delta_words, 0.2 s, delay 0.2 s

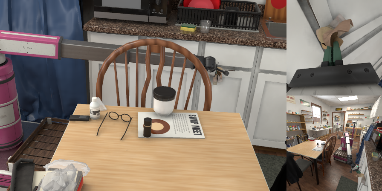R 488 859 2045, 36 57 74, -25 82 -51, 2. Camera 1533, 2 46 89, 100 -3 0

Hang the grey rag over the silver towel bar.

R away 1 open 36
